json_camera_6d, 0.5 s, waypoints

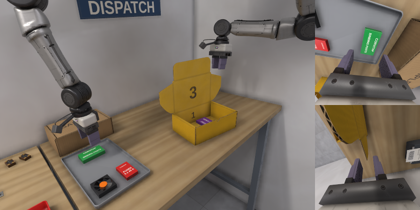R 297 -188 956, -3 96 28, -51 -26 82, 30. L -253 121 735, 11 90 43, -70 -24 68, 67. Base. Camera 1321, -6 -92 -39
{"right": {"position": [0.297, -0.188, 0.956], "rotation": [-0.862, 0.115, -0.494, -0.506, -0.256, 0.824], "gripper": 0.030}, "left": {"position": [-0.253, 0.121, 0.735], "rotation": [-0.707, 0.369, -0.603, -0.699, -0.236, 0.675], "gripper": 0.067}, "base": [0.000, 0.000, 0.000]}

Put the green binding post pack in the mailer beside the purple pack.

{"right": {"position": [0.299, -0.189, 0.956], "rotation": [-0.862, 0.116, -0.493, -0.506, -0.256, 0.824], "gripper": 0.030}, "left": {"position": [-0.256, 0.143, 0.743], "rotation": [-0.730, 0.360, -0.581, -0.675, -0.247, 0.695], "gripper": 0.067}, "base": [0.000, 0.000, 0.000]}
